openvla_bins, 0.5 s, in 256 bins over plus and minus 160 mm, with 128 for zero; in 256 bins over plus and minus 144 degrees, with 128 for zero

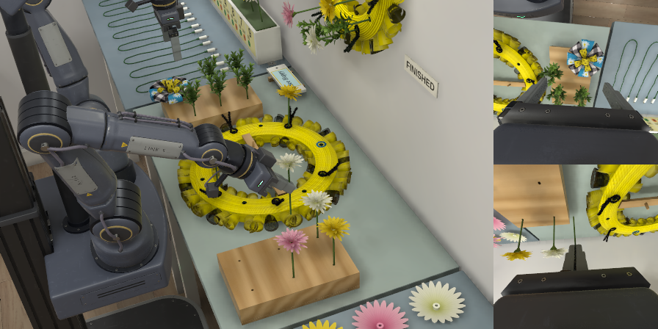R 87 46 1521, 73 37 57, -32 -55 77, 1. L -202 -320 1929, 10 79 61, -32 -56 77, 110. Base. Camera 1136, -10 -79 -61

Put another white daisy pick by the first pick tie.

157 92 176 130 134 133 0 128 128 128 128 128 128 255 128 128 128
